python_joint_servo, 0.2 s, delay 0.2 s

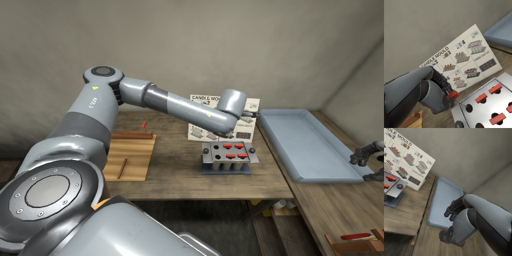R joints 8 72 6 131 65 -82 32, 511 -325 335, -1 -1 -100, 99 13 -1, 34, tips 17 22 123, 26 72 125, 6 72 124, -13 40 66. L joints 82 62 -83 126 54 -90 112, 551 109 276, 0 -1 -100, -89 -46 0, 7, tips 17 -33 123, 24 -57 125, 6 -57 125, -13 -42 57. Torso joints 663. Base. Head 27 45. Camera 123 37 681, 63 32 -70, 46 -89 0
right.servo_j([0.140, 1.265, 0.108, 2.282, 1.139, -1.423, 0.561])
right.gripper.move(0.034)
right.move_thumb(0.017, 0.022, 0.123)
right.move_index(0.026, 0.072, 0.125)
right.move_middle(0.006, 0.072, 0.124)
right.move_ring(-0.013, 0.040, 0.066)
left.servo_j([1.436, 1.079, -1.451, 2.195, 0.948, -1.570, 1.952])
left.gripper.move(0.007)
left.move_thumb(0.017, -0.033, 0.123)
left.move_index(0.024, -0.057, 0.125)
left.move_middle(0.006, -0.057, 0.125)
left.move_ring(-0.013, -0.042, 0.057)
torso.move(0.663)
base.move(0.000, 0.000, 0.000)
head.move(0.473, 0.779)

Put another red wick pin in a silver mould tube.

right.move_thumb(0.017, 0.021, 0.123)
left.servo_j([1.426, 1.063, -1.495, 2.209, 0.861, -1.581, 1.951])
left.gripper.move(0.000)
left.move_thumb(0.018, -0.042, 0.121)
left.move_index(0.024, -0.052, 0.123)
left.move_middle(0.006, -0.053, 0.123)
